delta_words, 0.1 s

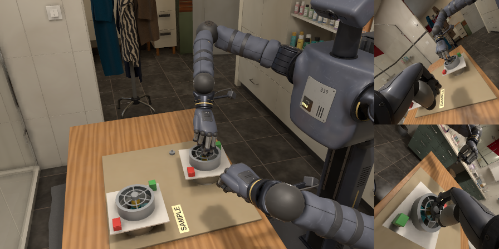R 48 636 878, -19 98 -7, 21 -3 -98, 12, tips 12 35 124, 24 63 124, 5 61 123, -10 43 56, -22 41 51. L 110 577 618, -21 89 41, 40 46 -80, 0, tips 21 -44 80, 18 -47 124, 6 -44 74, -10 -40 66, -22 -39 60. Base. Camera 757, -1 52 85, 100 2 0

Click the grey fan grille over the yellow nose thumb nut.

R left 1 down 14 away 1 tipaway 1 tipright 1 close 12t505528489i498489497m500490496r500499500l501500501 L left 3 down 1 near 2 tipaway 0t500499500i500499501m500500501r500500499l500500500 B500500500
